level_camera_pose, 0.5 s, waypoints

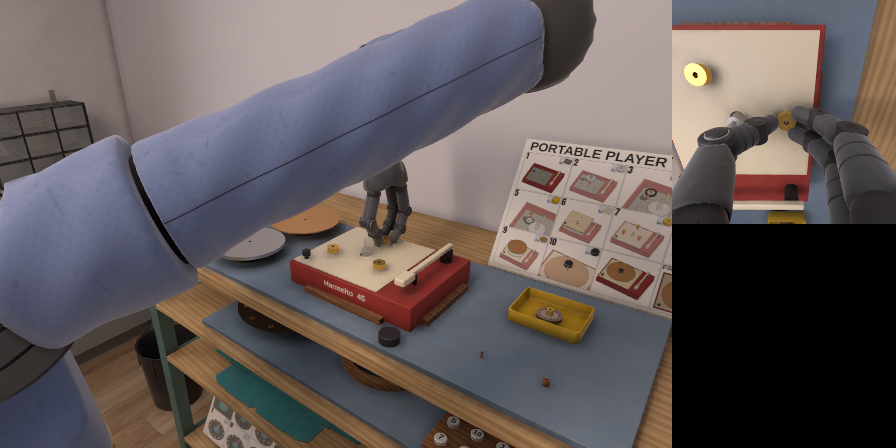R 93 419 933, -1 100 0, 70 1 72, 13, tips 0 -18 176, 15 18 178, -15 16 178. Base. Camera 506, -1 39 92, 100 3 0
R523605483499600500570501572013t500500500i500500500m500500500 B500500500

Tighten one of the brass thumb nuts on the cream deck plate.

R523604483499600500522500598019t500496500i500504500m500504500
